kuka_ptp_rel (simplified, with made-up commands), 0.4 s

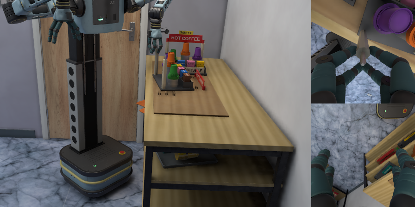R joints -49 80 75 124 99 -115 -63, 319 -412 308, 0 0 -100, 0 100 0, 112, tips 19 -66 131, 19 66 131, -19 66 131, -19 -66 131. L joints -47 132 40 135 -79 61 53, 341 179 173, 0 0 -100, 95 -32 0, 16, tips 19 16 130, 19 -17 130, -19 -5 131, -19 5 131. Torso joints 778. Base. Camera 1597 -1224 619, -61 70 -39, 74 67 6

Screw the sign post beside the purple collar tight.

L: PTP_REL {A1 -0.01, A2 -0.78, A3 0.05, A4 0.63, A5 -0.20, A6 0.52, A7 -12.15}
L: GRIP(1.4)
